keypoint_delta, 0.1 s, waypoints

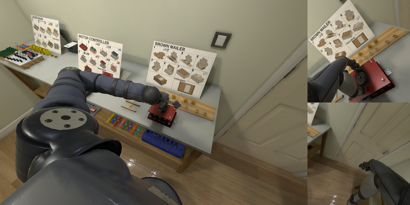R 545 290 -116, 0 100 0, 62 0 78, 96, tips 15 -12 123, 21 106 124, 4 106 125, -13 107 122, -28 104 102. L 51 527 400, 2 100 0, -43 1 -90, 50, tips 15 -14 125, 23 -79 126, 6 -79 126, -10 -40 65, -21 -39 59. Base. Head 38 50. Camera 621, 0 77 64, 100 0 0

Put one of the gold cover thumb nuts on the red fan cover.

R500500500 L500492500498501496503501504t500499500i500499500m500499500r500500500l500500499 B500500501 E499500
